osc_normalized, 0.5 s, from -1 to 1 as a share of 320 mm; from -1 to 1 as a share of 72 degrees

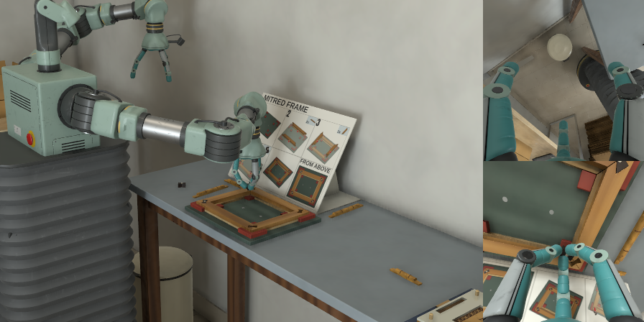R 476 -347 64, 0 1 -100, 25 97 1, 8, tips 0 -11 146, 11 6 146, -11 6 146. L 521 242 291, 0 0 -100, 0 -100 0, 142, tips 0 82 147, 71 -41 147, -71 -41 147. Base. Camera -767 -1906 816, 58 75 -32, 79 -61 1

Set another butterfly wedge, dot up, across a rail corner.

[0.077, -0.434, -0.002, 0.000, 0.002, -0.321, 1.00, 0.000, 0.000, 0.000, 0.000, 0.000, 0.000, 0.000, 0.000, 0.000, 0.000, -0.001, 0.000, 0.000, 0.000, 0.000, -1.00, 0.000, 0.000, 0.000, 0.000, 0.000, 0.000, 0.000, 0.000, 0.000, 0.000, 0.000, 0.000]
